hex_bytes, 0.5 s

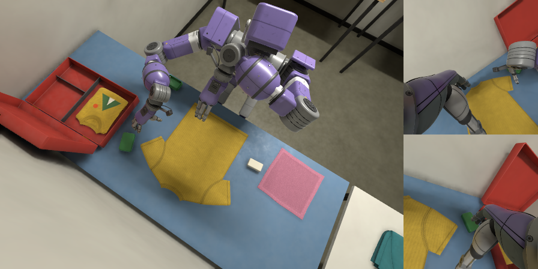R -183 959 372, 7 100 0, -88 6 -48, 96, tips 15 -12 123, 21 106 124, 4 106 125, -13 107 122. L 72 736 380, 0 100 0, 53 0 85, 96, tips 15 12 123, 21 -106 124, 4 -106 125, -13 -107 122. Base. Camera 1899, 7 94 32, 100 -8 0

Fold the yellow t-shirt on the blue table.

89982B7DE75D7AB7C2000800800800800800800800800800800800800800800800800800800000800800800800800800800800800800800800800800800
